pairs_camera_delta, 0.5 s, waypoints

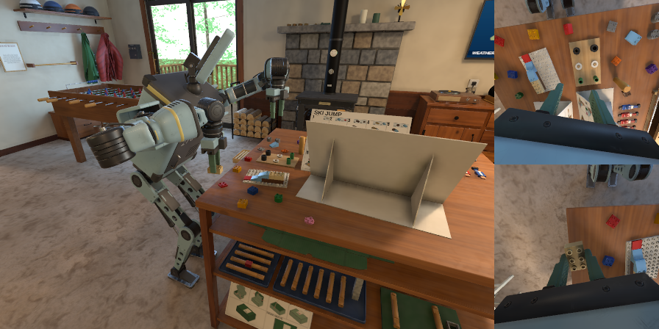R -115 10 892, 1 90 43, 22 -43 88, 30. L 138 -234 1156, 1 91 43, 70 -31 65, 50. Base. Camera 540, 0 -90 -43

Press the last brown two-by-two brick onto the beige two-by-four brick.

R: position x=+0 y=+0 z=+0 rotation rx=+0.0 ry=+0.0 rz=+0.0 grip=-30 | L: position x=+166 y=-43 z=+90 rotation rx=+0.5 ry=+14.6 rz=+7.4 | base forward=+0 left=+0 turn_left=+0.0
